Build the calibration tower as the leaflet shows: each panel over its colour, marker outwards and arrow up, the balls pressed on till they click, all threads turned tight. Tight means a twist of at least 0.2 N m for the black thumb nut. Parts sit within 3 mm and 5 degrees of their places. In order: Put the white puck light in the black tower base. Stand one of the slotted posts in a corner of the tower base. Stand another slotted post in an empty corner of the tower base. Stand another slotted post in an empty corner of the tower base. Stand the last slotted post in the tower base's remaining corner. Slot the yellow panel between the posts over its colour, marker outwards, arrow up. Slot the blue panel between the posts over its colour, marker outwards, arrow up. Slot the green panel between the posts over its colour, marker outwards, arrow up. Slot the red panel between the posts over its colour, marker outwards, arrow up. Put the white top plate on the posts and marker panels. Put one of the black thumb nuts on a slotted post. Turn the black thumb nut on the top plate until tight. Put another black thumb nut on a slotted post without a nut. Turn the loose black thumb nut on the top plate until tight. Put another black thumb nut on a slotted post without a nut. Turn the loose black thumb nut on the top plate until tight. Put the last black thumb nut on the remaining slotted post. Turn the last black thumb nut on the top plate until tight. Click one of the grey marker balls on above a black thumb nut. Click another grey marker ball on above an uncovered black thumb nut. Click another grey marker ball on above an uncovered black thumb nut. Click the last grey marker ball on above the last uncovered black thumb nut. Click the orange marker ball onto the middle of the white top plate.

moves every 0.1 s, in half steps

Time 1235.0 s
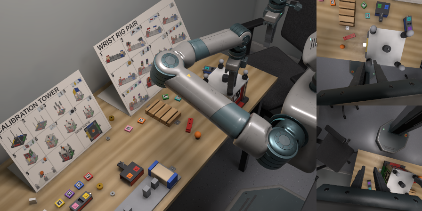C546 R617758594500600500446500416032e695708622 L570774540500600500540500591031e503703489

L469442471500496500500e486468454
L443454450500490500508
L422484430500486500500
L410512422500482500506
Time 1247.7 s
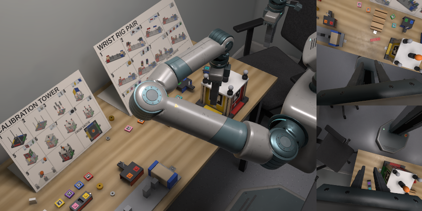C546 R617758593500600500446500416032e695708622 L547758508500600500525500597040e488699448

hold
hold
hold
hold
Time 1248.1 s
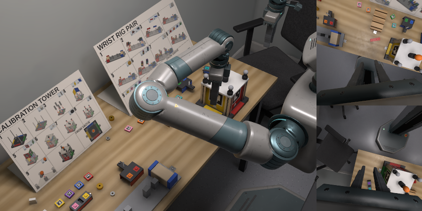C546 R617758593500600500446500416032e695708622 L547758508500600500525500597040e488699448

done
